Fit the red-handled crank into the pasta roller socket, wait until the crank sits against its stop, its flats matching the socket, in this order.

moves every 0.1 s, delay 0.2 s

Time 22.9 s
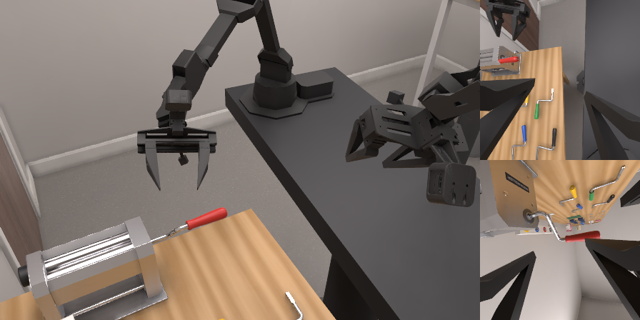C538 R473624394510532406598512515066 L546594374462585537592533520066

hold
hold
hold
hold
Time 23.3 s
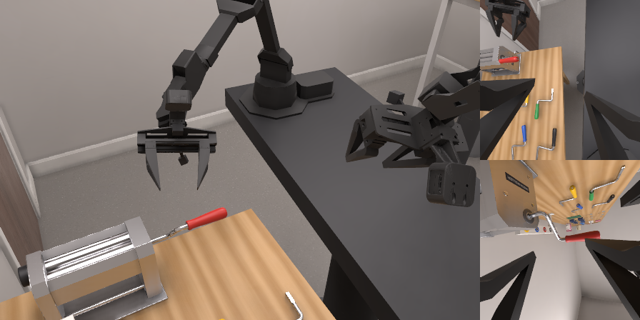C538 R473624394510532406598512515066 L546594374462585537592533520066

hold
hold
hold
hold
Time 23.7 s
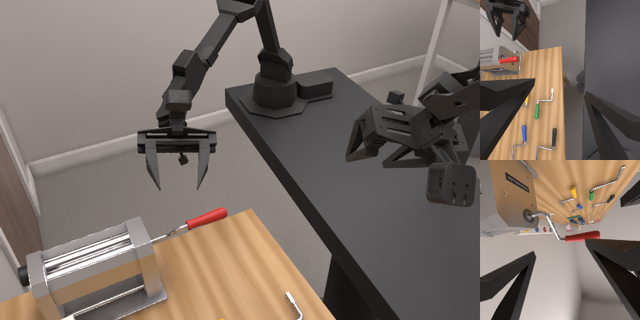C538 R473624394510532406598512515066 L546594374462585537592533520066

done
